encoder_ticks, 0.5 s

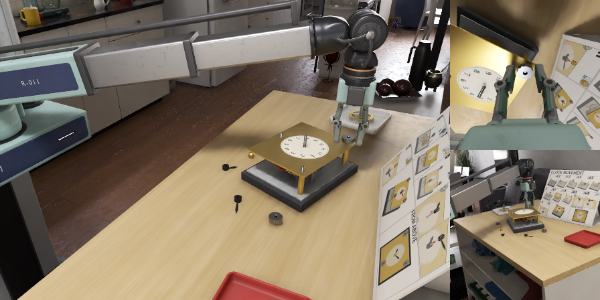R joints -22 99 213 213 0 -99 -80, 862 328 99, 0 0 -100, 98 22 0, 35. Torso joints 558. Base. Camera 996 -444 489, -44 75 -50, 87 50 -1
1797,3175,213,213,2046,923,1133,35,558,0,0,2048

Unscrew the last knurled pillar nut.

1798,3175,213,213,2049,923,2032,35,558,0,0,2048
